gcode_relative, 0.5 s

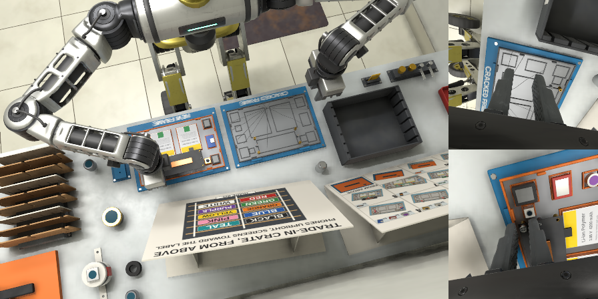R 403 -203 25, 1 0 -100, -100 1 -1, 15. L 310 255 111, 0 0 -100, 100 -1 0, 25. Base. Camera 668 -67 989, -29 5 -96, 25 97 -2

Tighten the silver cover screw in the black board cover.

T1 G91 G1 X0.0 Y0.0 Z0.0 A0.0 B0.0 C0.0 S8.0
